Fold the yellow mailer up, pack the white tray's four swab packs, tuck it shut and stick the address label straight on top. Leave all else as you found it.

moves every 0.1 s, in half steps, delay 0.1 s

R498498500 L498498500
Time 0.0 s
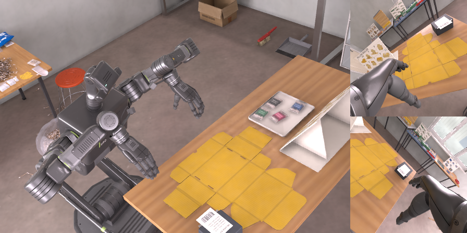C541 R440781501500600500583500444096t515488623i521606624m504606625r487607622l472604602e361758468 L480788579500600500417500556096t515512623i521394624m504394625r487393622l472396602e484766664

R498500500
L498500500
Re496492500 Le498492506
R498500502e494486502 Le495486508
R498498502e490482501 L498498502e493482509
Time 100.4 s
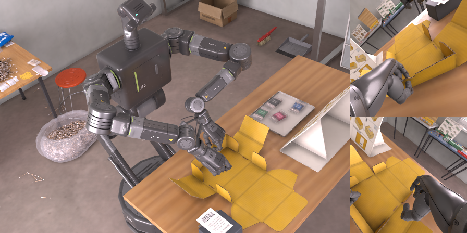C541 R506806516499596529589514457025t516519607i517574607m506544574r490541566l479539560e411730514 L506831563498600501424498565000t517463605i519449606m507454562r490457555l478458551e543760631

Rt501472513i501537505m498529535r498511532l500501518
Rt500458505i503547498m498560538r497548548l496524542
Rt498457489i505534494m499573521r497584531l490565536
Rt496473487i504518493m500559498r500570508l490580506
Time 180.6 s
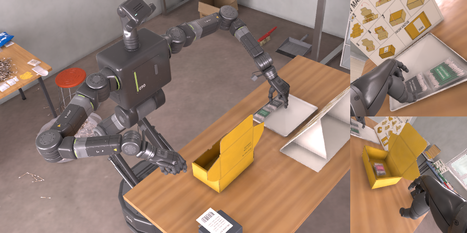C541 R467802511518598499598482492039t515509624i515584625m506544574r490540566l478539559e357761516 L589838639500600501427499569046t514495624i515412626m506457574r490460566l478461560e536759718

hold
L506510496t502494501
L511506491t502493501
L517506485t501491501
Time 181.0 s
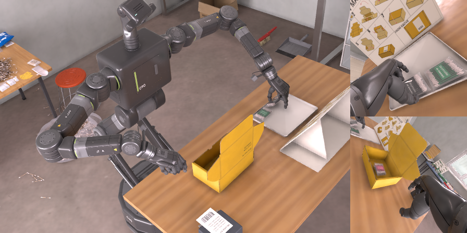C541 R467802511518598499598482492039t515509624i515584625m506544574r490540566l478539559e357761516 L589838639499600501427499569051t515500624i515412626m506457574r490460566l478461560e536759718

L520506481t501490501e511504485
L522506482t501489501e514504481
L520506481t501488501
L513500487t501488501
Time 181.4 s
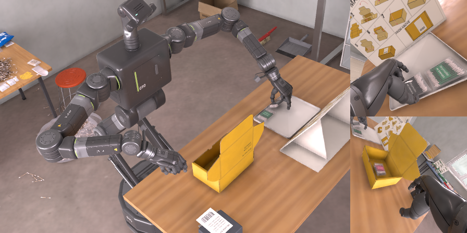C541 R467802511518598498598482492039t515509624i515584625m506544574r490540566l478539559e357761515 L593838636499600501427499569050t515499624i515412626m506456574r490460566l478461560e538760715

L506492496t501487501
L502484500
L498478502
L491480507t500504500
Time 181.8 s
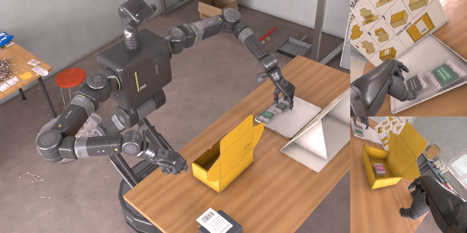C541 R468802511518598499598482492039t515509624i515584625m506544574r490540566l478539559e357761516 L594836635500600501427499569038t516488625i515412626m506456574r490460566l478461560e539760714

L485488513t499507500
L487494509t499507500
hold
hold
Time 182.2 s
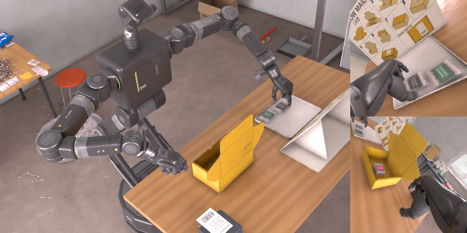C541 R468802511518598498598482492039t515509624i515584625m506544574r490540566l478539559e357761515 L592834637500600500427500569043t515492625i515412626m506456574r490460566l478461560e537759717

L500500500
L500500500500502500500
L504500494500508498500
L511504491502514498500
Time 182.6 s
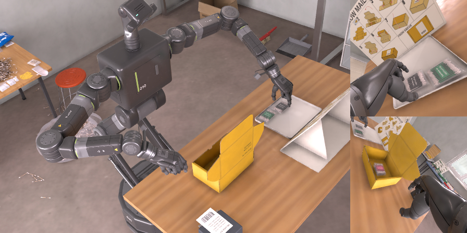C541 R468802511518598499598482492039t515509624i515584625m506544574r490540566l478539559e357761515 L593834637500600500428500570045t515494625i515412626m506456574r490460566l478461560e537759717

L509514493
L504524496500504500500
L498526500
L498520500
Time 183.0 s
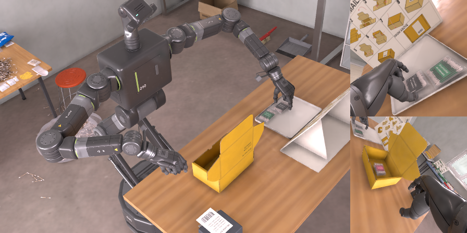C541 R468802511518598499598482492039t515509624i515584625m506544574r490540566l478539559e357761515 L594838635501600501433500574045t515494625i515412626m506456574r490460566l478461560e538760714

L498512500
hold
Li500502500
Lt501489500i501513500m500500498r500500498l501500498
Lt501478498i502524498m500500497r500500497
